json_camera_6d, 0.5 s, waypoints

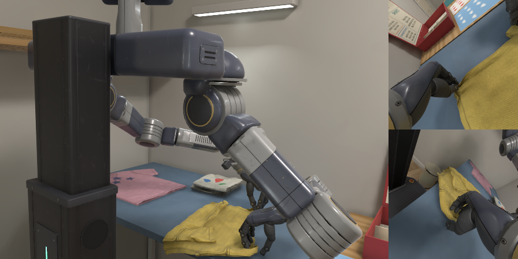R 171 333 931, -13 96 26, -87 -24 43, 30, tips 15 23 124, 21 68 125, 4 69 125, -13 68 121, -28 70 110. L 224 281 1187, -1 98 18, -88 -9 46, 0, tips 15 -42 124, 21 -53 126, 2 -47 125, -13 -47 122, -27 -49 110. Base. Camera 484, 4 -99 -16
{"right": {"position": [0.171, 0.333, 0.931], "rotation": [-0.476, 0.170, -0.863, -0.870, -0.236, 0.434], "gripper": 0.030, "thumb": [0.015, 0.023, 0.124], "index": [0.021, 0.068, 0.125], "middle": [0.004, 0.069, 0.125], "ring": [-0.013, 0.068, 0.121], "little": [-0.028, 0.070, 0.110]}, "left": {"position": [0.224, 0.281, 1.187], "rotation": [-0.471, 0.152, -0.869, -0.882, -0.088, 0.462], "gripper": 0.000, "thumb": [0.015, -0.042, 0.124], "index": [0.021, -0.053, 0.126], "middle": [0.002, -0.047, 0.125], "ring": [-0.013, -0.047, 0.122], "little": [-0.027, -0.049, 0.110]}, "base": [0.000, 0.000, 0.000]}

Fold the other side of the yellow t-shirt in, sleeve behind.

{"right": {"position": [0.166, 0.335, 0.935], "rotation": [-0.476, 0.169, -0.863, -0.869, -0.242, 0.432], "gripper": 0.000, "thumb": [0.018, 0.056, 0.114], "index": [0.021, 0.050, 0.120], "middle": [0.004, 0.058, 0.122], "ring": [-0.013, 0.062, 0.121], "little": [-0.027, 0.063, 0.109]}, "left": {"position": [0.225, 0.281, 1.187], "rotation": [-0.471, 0.152, -0.869, -0.882, -0.088, 0.463], "gripper": 0.000, "thumb": [0.021, -0.079, 0.104], "index": [0.019, -0.029, 0.115], "middle": [0.005, -0.038, 0.119], "ring": [-0.013, -0.047, 0.122], "little": [-0.027, -0.048, 0.110]}, "base": [0.000, 0.000, 0.000]}
